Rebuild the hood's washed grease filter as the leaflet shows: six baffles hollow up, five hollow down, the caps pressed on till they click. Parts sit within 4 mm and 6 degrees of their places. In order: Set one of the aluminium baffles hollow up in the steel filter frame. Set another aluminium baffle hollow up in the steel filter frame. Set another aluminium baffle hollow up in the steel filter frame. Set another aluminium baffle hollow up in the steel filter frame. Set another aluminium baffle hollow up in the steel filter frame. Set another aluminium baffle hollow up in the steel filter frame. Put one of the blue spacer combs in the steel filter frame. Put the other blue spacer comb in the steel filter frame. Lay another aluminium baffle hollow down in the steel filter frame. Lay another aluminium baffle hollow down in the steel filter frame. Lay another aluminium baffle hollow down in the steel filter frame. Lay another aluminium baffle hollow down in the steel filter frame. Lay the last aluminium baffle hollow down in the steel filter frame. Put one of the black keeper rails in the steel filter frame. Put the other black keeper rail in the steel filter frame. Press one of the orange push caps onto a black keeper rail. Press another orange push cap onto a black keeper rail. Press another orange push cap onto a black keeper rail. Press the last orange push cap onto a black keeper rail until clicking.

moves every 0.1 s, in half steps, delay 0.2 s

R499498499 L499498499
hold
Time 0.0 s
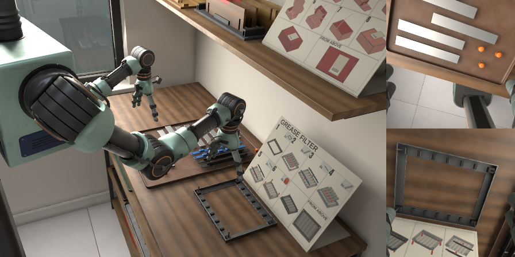C532 R534690497500600500437500578126t500425646i512574647m488574647e476642442 L456683576500600500563500422126t500575645i512426647m488426647e398649527

hold
R497498497
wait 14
R496498498503500500500t500501500i500499500m500499500 L497500497500502500500t500499500i500501500m500501500
R487506501512500505500t500509500i500491500m500491500 L495510491500514500500t500491500i500509500m500509500
R473514503526498511500t500512500i500488500m500488500 L490526485500528500500t500488500i500512500m500512500
R452516506546498518500t500511499i500489499m500489499 L483546478500548500500t500489500i500511500m500511500
R433510506561496526500t500508499i500490499m500490499 L478562472501564499500t500492500i500511500m500511500
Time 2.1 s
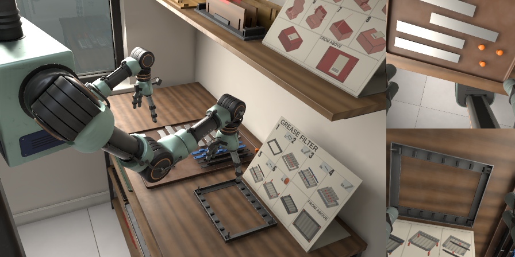C532 R532692498497600506437494577120t500431646i512568647m488568647e476643441 L456684575500600500558500418120t500569646i512432647m488432647e398649526

R416492502568494528500t500506500i500489500m500489500 L474570467501574499500t500494500i500511500m500511500
R408468496571492528500t500506500i500488500m500488500 L471568467500574500500t500494500i500511500m500511500
R399442488570492531500t500506500i500488499m500488499 L468568467500576500500t500494500i500511500m500511500
R395420481568490531500t500507500i500488494m500488494 L467566465500574500500t500493500i500511496m500511496
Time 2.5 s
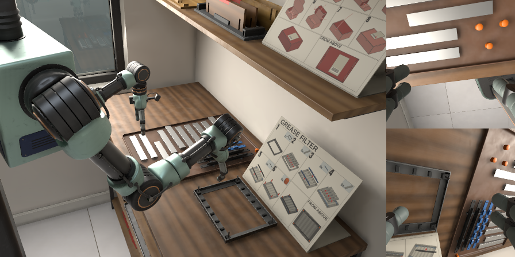C532 R517692500480587546439452564095t500442646i512554647m488554647e469654426 L452698570500600500514500401095t500559646i512446647m488446647e392654520

R384400469566488532500t500508500i500487489m500487489 L465566464500574500500t500492499i500511491m500511491
R376382457566486535500t500509500i500487486m500487486 L464564462501576499500t500492500i500513485m500513485
R370364441563482541500t500509496i500489490m500489490 L463560461501574499500t500491497i500512488m500512488
R374358433558480542500t500509492i500490495m500490495 L465554461500570500500t500491493i500511493m500511493
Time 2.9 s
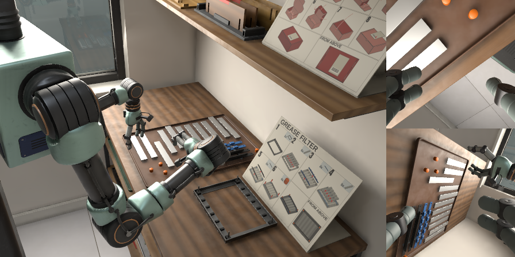C532 R494673496460550577450418528069t500450646i512536638m488536638e459662404 L445712563500600500461500408071t500550646i512461641m488461641e385659513

R396378437548482535500t500509488i500498498m500498498 L472542469500554500500t500491489i500503497m500503497
R428410455534486526500t500512487i500496499m500496499 L480526480500536500500t500488487i500505499m500505499
R463452477519492515500t500510492 L491510492500518500500t500490491
Rt500508496i500498500m500498500 Lt500492495
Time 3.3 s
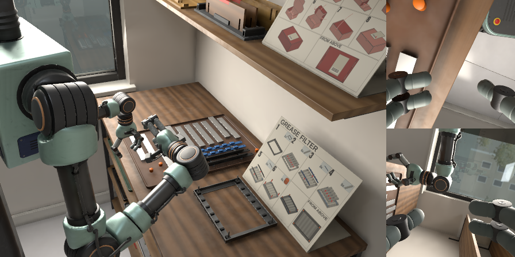C532 R471647484444509582472404491047t500463636i512527631m488527631e449661383 L438722555500600500426500433048t500537637i512472631m488472631e377662505

Rt500502502 Lt500495499i500501500m500501500
Rt500498503i500496499m500496499 Lt500502503i500503499m500503499
Rt500502499i500499500m500499500 Lt500498500i500500501m500500501
Li500499500m500499500
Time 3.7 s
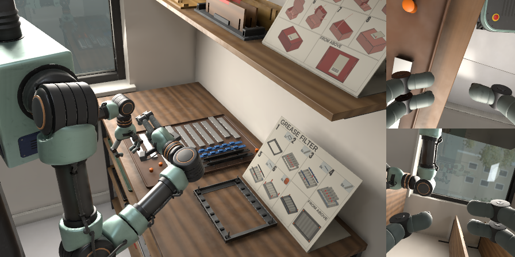C532 R468643482442501581477404485036t500471632i512524630m488524630e447661380 L438724555500600500422500437035t500528631i512476630m488476630e376662504

R495498497i500502501m500502501 L496498498i500499500m500499500
R495498497 L496496498
Rt500501500i500501500m500501500
R497498497
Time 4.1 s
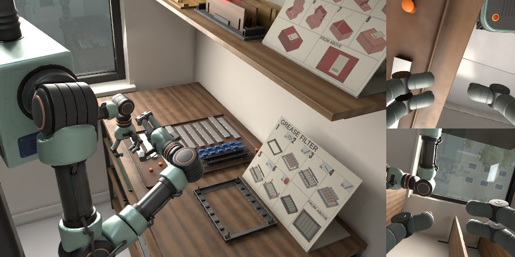C532 R467642482441501581477404485033t500474629i512524631m488524631e447661380 L437723555500600500422500437034t500526630i512476630m488476630e376662504

hold
L497498497
B501501498
B508507487
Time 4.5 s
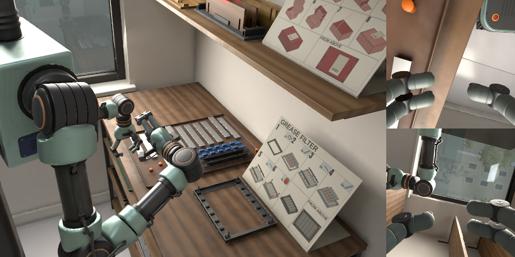C532 R467642482441501581477404485033t500474629i512525631m488525631e447661379 L437723555500600500422500437033t500526630i512476630m488476630e376662504

B519516470
B530525453
B537530442
B541532437
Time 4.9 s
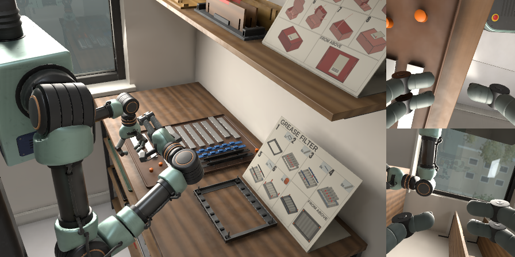C532 R470642481446501584476404485033t500474629i512525631m488525631e446661382 L445722557500600501419501442033t500526630i512476630m488476630e380662509

B538529442
L501498496 B531524451
B520516467
B507506486
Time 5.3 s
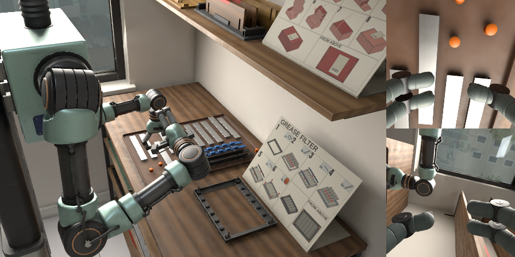C532 R484643491462502592474404491033t500474629i512525631m488525631e441661393 L471724569500600500410500457033t500526630i512476630m488476630e397662530

hold
hold
hold
hold
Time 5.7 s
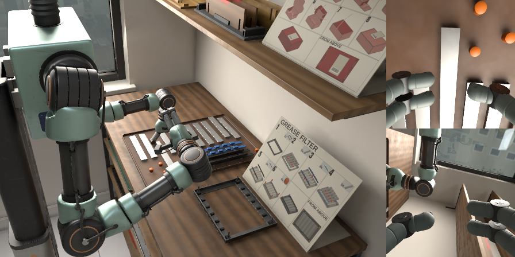C532 R486642489465501594473404491033t500474629i512525631m488525631e439660395 L477723568500600500408500460033t500526630i512476630m488476630e404662535

hold
hold
hold
hold
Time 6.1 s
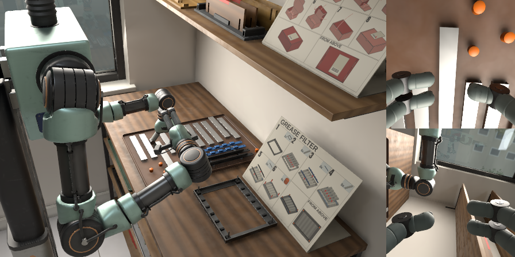C532 R487643490465501594474404492033t500474629i512525631m488525631e440661396 L477724568500600500408500460033t500526630i512476630m488476630e404662536

hold
L498500499
L501516503
L500534504
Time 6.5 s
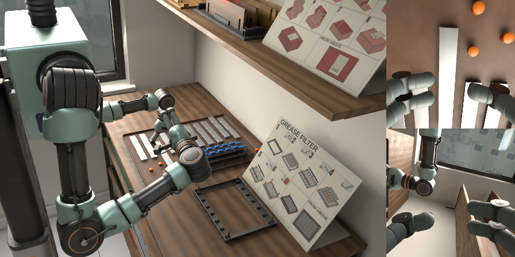C532 R486642489465501594473404491033t500474629i512525631m488525631e439661396 L477723568500600500408500460033t500526630i512476630m488476630e404662536

L497554505
L497564505
L498554503
L497540501
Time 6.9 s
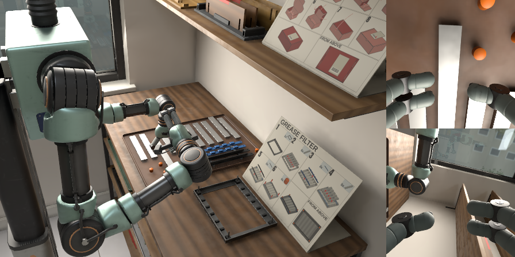C532 R486642490465501594474404492033t500474629i512525631m488525631e439661396 L477734569500600500408500460033t500526630i512476630m488476630e406662536

L498524499
L498516499
L498508499
L498502499500498500500
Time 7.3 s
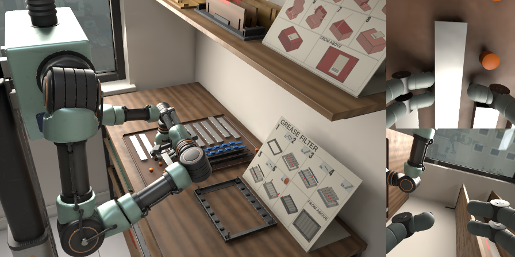C532 R486642489465501594474404492033t500474629i512525631m488525631e439661396 L477740569500600500408500460033t500526630i512476630m488476630e407661537

hold
hold
Lt500496500i500504500m500504500
Lt500495500
Li500504500m500504500
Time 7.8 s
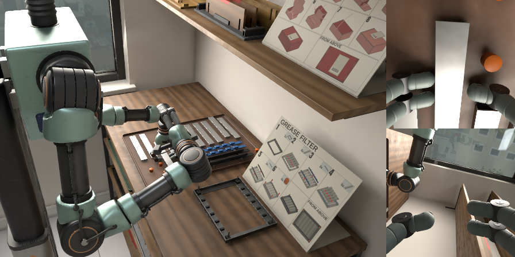C532 R486642489465501594473404491033t500474629i512525631m488525631e439661396 L477741569500600500409500459033t500526629i512476630m488476630e407661537

Lt500497500i500504500m500504500
Lt500502500i500500501m500500501
Lt500499499i500501500m500501500
Lt500496498i500503499m500503499
Lt500494497i500504498m500504498
hold
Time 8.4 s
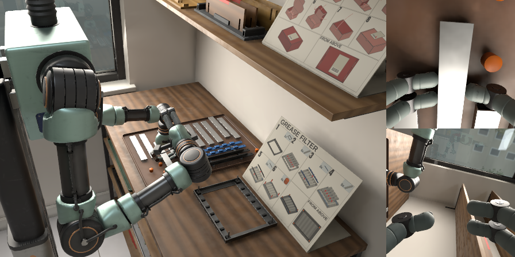C532 R486642489465501594473404491033t500474629i512525631m488525631e439661396 L477741569500600500409500459026t500523629i512480630m488480630e407661537

Lt500494498i500506498m500506498
hold
hold
hold
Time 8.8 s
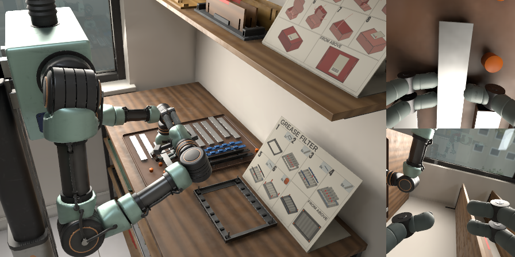C532 R486642489465501594474404491033t500474629i512525631m488525631e439661396 L477741569500600500409500459024t500521628i512481630m488480630e407661537

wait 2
L500496500
L500488500
L500464500
R498498499 L499438497499502497500
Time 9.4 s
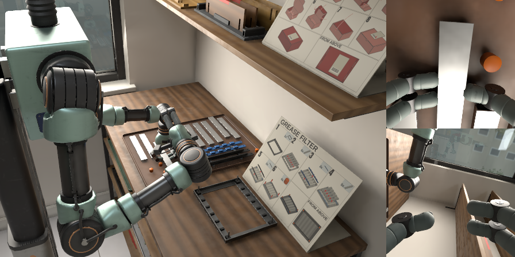C532 R486642489465501594474404492033t500474629i512525631m488525631e439661396 L477740569499600500409499459023t500521629i512481630m488481630e407661537

R502494501 L508416491496504495500
R509490504 L523406479490508489500
R522484510499500502500 L549410458482518476500
R536478514 L570420440474526467500
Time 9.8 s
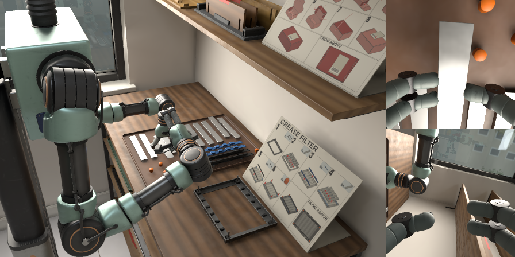C532 R487642490465501594474404491033t500474629i512525631m488525631e440661396 L478727568502600498408501461023t500521629i512481630m488481630e405662536

R543472518498498503500 L580418428471532460500
R543470518 L577412428471534457500
R540470519500500504500 L570402424470536454500
R537470517500500504500 L561396428473534454500
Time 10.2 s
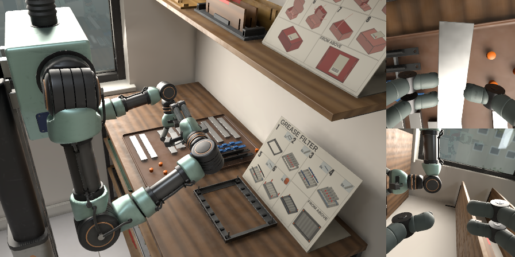C532 R495637493464502593475403492033t500474629i512525631m488525631e448661401 L493709555524595478404519478023t500521629i512481630m488481630e406662536

R537468519498500506500 L552386427477534452500
R540468519498500506500 L544380428478536450500
R540468519497500508500 L536376430479536448500
R539468520497500508500 L527374436479534448500
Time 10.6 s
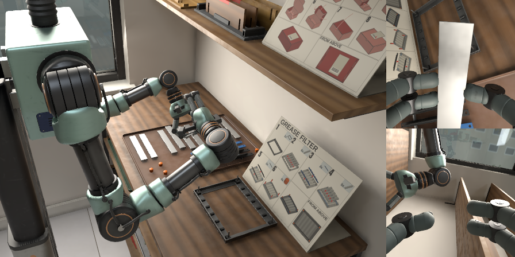C532 R504631497464501593479402493033t500474629i512525631m488525631e458661408 L507686539545576454413548495023t500521629i512481630m488481630e409661536

R540466523496500509500 L515366436480534446500
R538466522496498509500 L504366438480534446500
R536464521495498511500 L492366442481534445500
R535464523497498512500 L481364445482534443500
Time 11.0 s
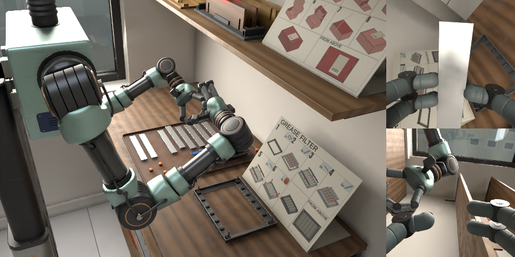C532 R513625502463501593486401495033t500474629i512525631m488525631e468659415 L512659525554549432437577506023t500521629i512481630m488481630e412661535

R535464523497498512500 L468368451484532444500
R534462524496498514500 L459368452484530444500
R523466531495498511500 L457382460483528449500
R509474537495498508500 L460404470487524458500
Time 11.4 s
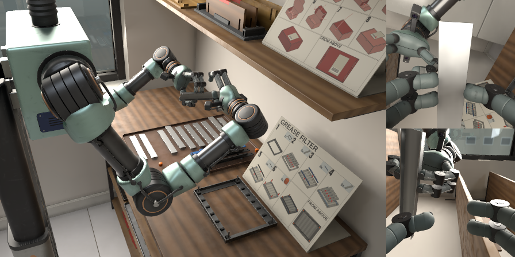C532 R522616507461500592496400498033t500474629i512525631m488525631e480653424 L507627512548515414479598506023t500521629i512481630m488481630e416660535

R496484536 L472442484491514473500
R489492531499500502500 L485474493496506488500
R489498517
L497496498
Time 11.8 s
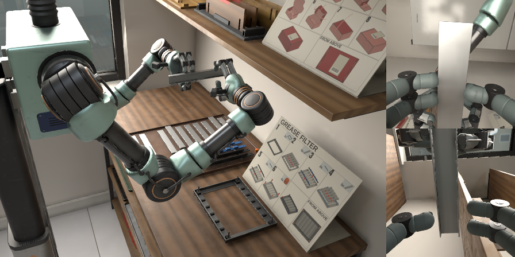C532 R523613514460500592500400500033t500474629i512525631m488525631e482650431 L501613508540501409500600501023t500521629i512481630m488481630e418659535

hold
hold
hold
hold
